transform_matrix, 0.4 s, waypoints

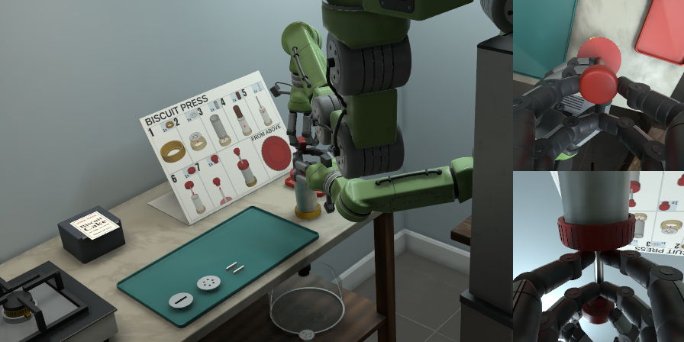R 531 -22 159, 97 -24 -1, 24 97 0, 3, tips 19 -10 146, 18 9 146, -18 7 145, -18 -5 144. L 519 -32 209, 2 0 -100, 37 -93 1, 27, tips 19 21 146, 18 -22 146, -18 -5 141, -18 5 141. Base. Camera -708 995 947, 73 -51 -45, -61 -78 -10
right matrix: -0.007 0.241 0.970 0.531 -0.001 0.970 -0.241 -0.022 -1.000 -0.003 -0.007 0.159; gripper: 0.003; thumb: 0.019 -0.010 0.146; index: 0.018 0.009 0.146; middle: -0.018 0.007 0.145; ring: -0.018 -0.005 0.144
left matrix: 0.931 0.366 0.020 0.519 0.366 -0.931 -0.003 -0.032 0.018 0.010 -1.000 0.209; gripper: 0.027; thumb: 0.019 0.021 0.146; index: 0.018 -0.022 0.146; middle: -0.018 -0.005 0.141; ring: -0.018 0.005 0.141
base: 0.000 0.000 0.000

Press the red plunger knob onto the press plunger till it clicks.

right matrix: 0.001 0.241 0.970 0.534 0.001 0.970 -0.241 -0.022 -1.000 0.002 0.000 0.165; gripper: 0.000; thumb: 0.019 -0.006 0.144; index: 0.018 0.002 0.143; middle: -0.018 0.002 0.143; ring: -0.018 -0.002 0.143
left matrix: 0.930 0.368 -0.004 0.515 0.368 -0.930 0.001 -0.031 -0.004 -0.003 -1.000 0.200; gripper: 0.012; thumb: 0.019 -0.011 0.131; index: 0.018 0.021 0.122; middle: -0.018 0.019 0.126; ring: -0.018 -0.018 0.127
